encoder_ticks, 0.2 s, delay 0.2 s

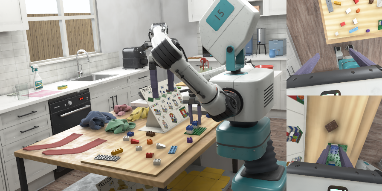R joints 112 67 -123 96 -83 77 -68, 452 -409 56, 0 0 -100, -100 -6 0, 40. L joints 154 40 -112 104 141 -101 59, 326 181 371, 0 0 -100, 0 -100 0, 128. Torso joints 372. Base. Camera -375 1425 657, 53 -82 -20, -85 -53 -8
3326,2810,650,3143,1109,2928,1280,40,3799,2501,772,3231,3648,899,2724,128,372,0,0,2048

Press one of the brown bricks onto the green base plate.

3344,2812,662,3143,1117,2956,1275,45,3799,2501,772,3232,3648,899,2725,128,372,0,0,2048
